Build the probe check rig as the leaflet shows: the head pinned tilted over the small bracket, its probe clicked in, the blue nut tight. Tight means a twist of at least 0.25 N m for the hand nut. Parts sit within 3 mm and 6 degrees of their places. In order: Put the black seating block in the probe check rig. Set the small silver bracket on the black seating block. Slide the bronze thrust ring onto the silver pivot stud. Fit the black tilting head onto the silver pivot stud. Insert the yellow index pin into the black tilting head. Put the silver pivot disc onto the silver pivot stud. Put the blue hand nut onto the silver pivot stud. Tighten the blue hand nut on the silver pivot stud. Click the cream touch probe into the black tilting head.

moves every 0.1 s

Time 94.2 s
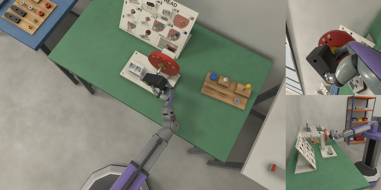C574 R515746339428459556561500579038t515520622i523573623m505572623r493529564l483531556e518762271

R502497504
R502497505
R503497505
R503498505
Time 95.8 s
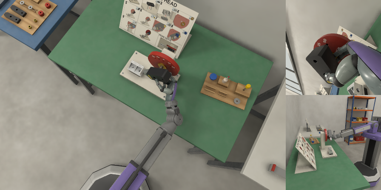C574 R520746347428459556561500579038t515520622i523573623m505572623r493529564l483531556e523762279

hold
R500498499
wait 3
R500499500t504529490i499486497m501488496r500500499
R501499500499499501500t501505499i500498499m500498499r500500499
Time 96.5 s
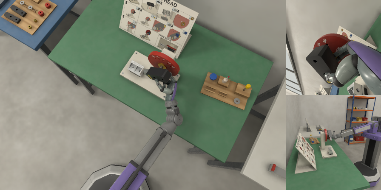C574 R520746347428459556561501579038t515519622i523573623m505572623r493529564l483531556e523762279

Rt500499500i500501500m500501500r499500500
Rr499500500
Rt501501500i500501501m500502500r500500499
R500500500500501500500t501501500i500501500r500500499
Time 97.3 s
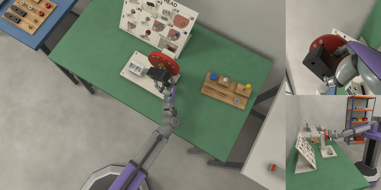C574 R520748347435461565567511573053t515512621i523580623m505581622r492529567l483531558e517760274

R499506492485515509500t500501501i500501500m501500501r499501508l500501507
R498504493485515508500t500502500m500497500r500501507l499501505
R498502493485515508500t500502500i501499500m500497500l499501504
R498502492485515509500r500501502l500501505
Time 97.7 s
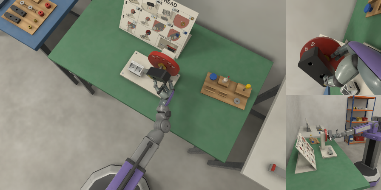C574 R521750345453468583577532556055t515512622i523582623m506583623r492530576l482532566e506753267

R498501492485514509500i500499500
R498501494486513508500
R501500499491510505500
R503499505496505502500
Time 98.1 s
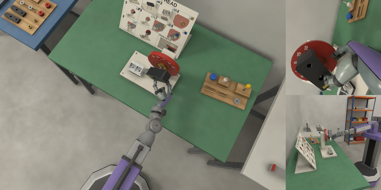C574 R521752342472481594580549534053t515513622i524581623m506582623r492531578l482532570e497745265

R506499509
R506499510
R506499510
R506500513t504504500
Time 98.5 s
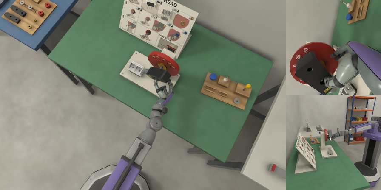C574 R523751345474482595581550532056t512510622i523581623m506582623r492531578l482532570e499745268

R506501514t504505499
R506500512t504505499
R504500507t502505499
R502499502
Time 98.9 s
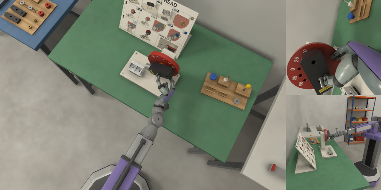C574 R525752349475482595581550531051t515514622i523578623m506582623r492531578l482532570e501745272

R498499497i501504500
R494499491i501505500
R488497481i501505500
R485495474t499499501i500501500
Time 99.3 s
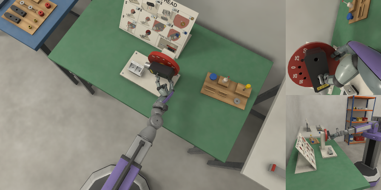C574 R524752347475482595581550531051t516516621i524582623m506582623r492531578l482532570e498745269

R488495479t499497501i500499500
hold
hold
hold
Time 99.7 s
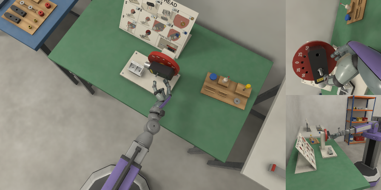C574 R520751341475482595581550531053t516514622i524582623m506582623r492531578l482532570e495744264

hold
R501498494498499497500t499503500i500497500m500497500
R502497488496498494500t499505500i500495500m500495500
R506497485493496489500t500504500i500495500
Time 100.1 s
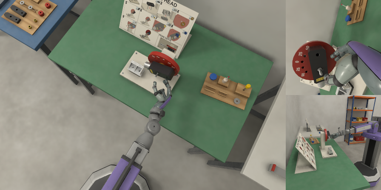C574 R520750339473485595582548531048t515516622i524579623m506579623r492531578l482532570e496742262

R510498487491495486500i500496500m500496500
R513500491489495484500
R514501494488496484500t500501500
R515501497487496484500t500502500
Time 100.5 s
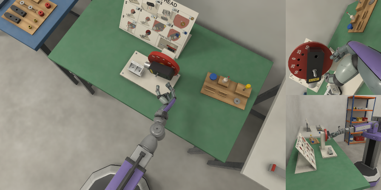C574 R524751335466504594588536530042t515518622i524575623m506576623r492531578l482532570e501738259

R515501499487495484500t500506499i500496500m500496500r500500499l501500500
R517501500487495484500t500501500i500499500m501500500r499500500l500500501
R517500502487496484500i500501500
R517501503487496484500m500502500
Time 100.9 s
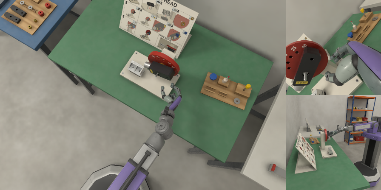C574 R530753335464527589593523530038t515521622i524574623m507575623r491531578l482532570e507733261

R517500505487496484500r500500499
R517501506487495485500
R517501507487495485500
R517500507486495485500
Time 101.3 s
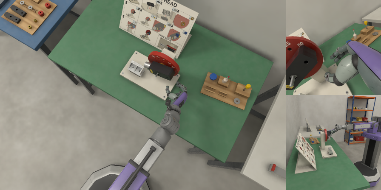C574 R537754337466550580594509534040t515520622i524575623m506575623r491532578l482532570e512728266

R516500508486495486500
R516500509486494486500
R516501509486494486500
R515501509486493486500
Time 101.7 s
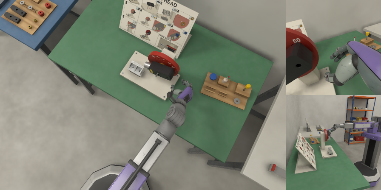C574 R543755340472569566592499540040t515520622i524575623m506575623r491532578l482532570e518723273

R514501510486493487500
R514502510485492488500
R514503510485492488500
R513502510485492489500
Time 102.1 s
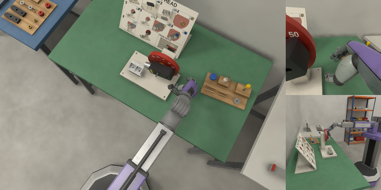C574 R549757343478585549586494550040t515520622i524575623m506575623r491532578l482532570e522719282

R512502509486492489500
R509503507488492492500
R507503505490494494500
R503501503494496497500
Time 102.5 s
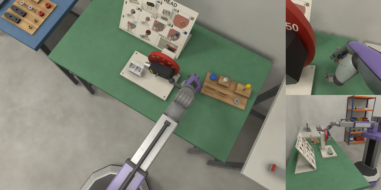C574 R553759346484593532580493559040t515520622i524575623m506575623r491532578l482532570e526716290

R501499501498499498500
hold
hold
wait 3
R499500499
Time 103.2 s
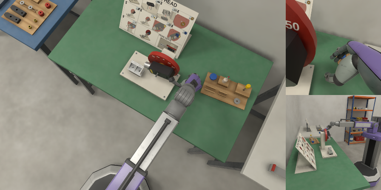C574 R554759346485594530580493560040t515520622i524575623m506575623r491532578l482532570e526715291

hold
hold
hold
hold
B500494500
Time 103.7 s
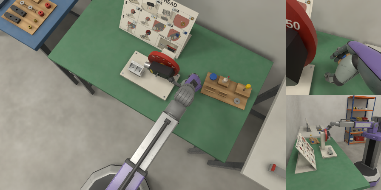C574 R553759346485594530580493560040t515520622i524575623m506575623r491532578l482532570e526716291

B501484500
B501472500
B501462500
B502452501
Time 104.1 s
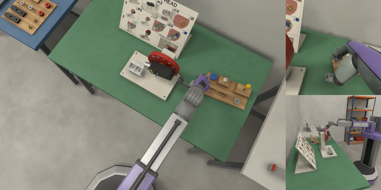C574 R566759345486594530580493560040t515520622i524575623m506575623r491532578l482532570e536716290

R501499499 B502444501
B503437501
B503432500
B503431500
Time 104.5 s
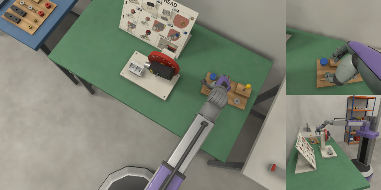C574 R592759343485594530579493560040t515520622i524575623m506575623r491532578l482532570e561716288

B502430500
B502433501
B502436501
B502443500
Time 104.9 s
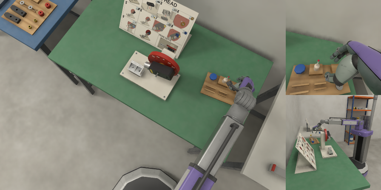C574 R619759341485594530579493561040t515520622i524575623m506575623r491532578l482532570e588716286

B502449500
B502459500
B501470500
B501482500
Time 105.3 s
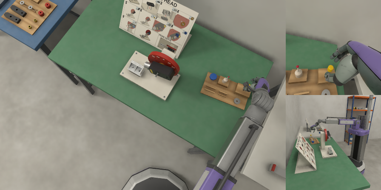C574 R635759340485594530579493561040t515520622i524575623m506575623r491532578l482532570e606716285

hold
hold
hold
hold
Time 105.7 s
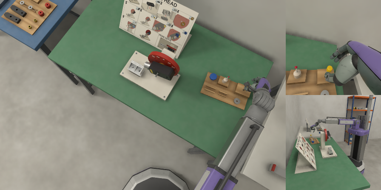C574 R635759340485594530579493561040t515520622i524575623m506575623r491532578l482532570e608716285

hold
hold
R503500500497498498500
R507501502493495497500
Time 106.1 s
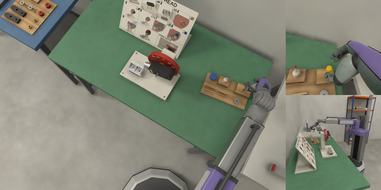C574 R636759340486595527578494562040t515520622i524575623m506575623r491532578l482532570e608716285

R511503504488491495500
R514505506485489494500
R513507506484488493500
R511510506484488493500
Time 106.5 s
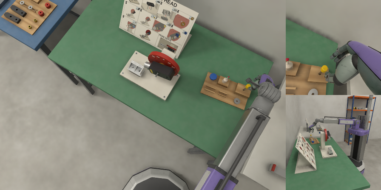C574 R640762341490599510570500572040t515520622i524575623m506575623r491532578l482532570e614714293

R506513504486490495500
R503515503490493496500
R501510501
R500504500498499499500
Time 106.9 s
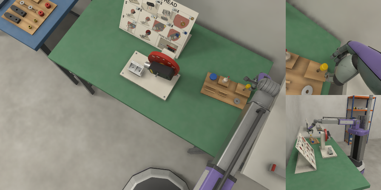C574 R642767342495600495562507578040t515520622i524575623m506575623r491532578l482532570e616716300

hold
hold
hold
R497505500500499499500
R495511501500499498500
